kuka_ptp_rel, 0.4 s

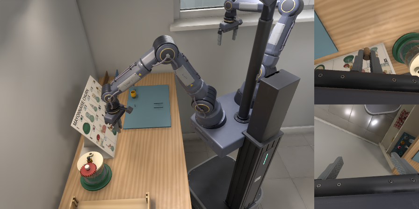R joints 2 4 15 98 -21 83 16, 381 -231 337, 0 0 -100, 0 100 0, 110. L joints 41 15 -29 92 1 57 -33, 222 608 171, 0 -1 -100, -58 81 -1, 14. Torso joints 580. Base. Camera -600 794 1001, 68 -34 -65, -50 -86 -7

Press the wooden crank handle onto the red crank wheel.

L: PTP_REL {A1 12.60, A2 8.71, A3 -0.03, A4 -19.22, A5 8.05, A6 10.54, A7 -12.11}
L: GRIP(7.0)
